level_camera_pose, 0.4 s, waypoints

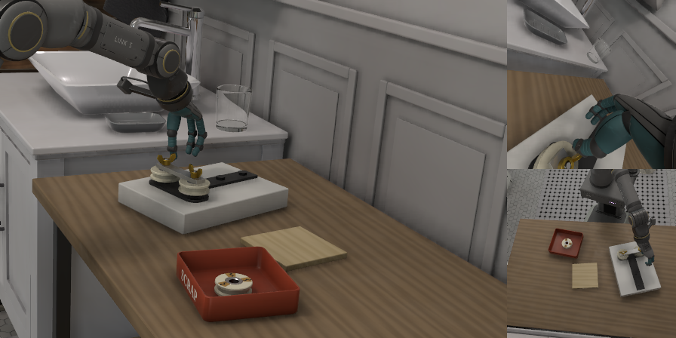R -94 448 1497, 0 100 -1, 56 1 83, 37, tips 15 15 104, 20 64 105, 5 65 105. Base. Camera 1390, 2 30 95, 100 -8 0
R477612624500600499556501583037t500500500i500500500m500500500 B500500500

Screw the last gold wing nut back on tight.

R477612618500600500551501586036t497501500
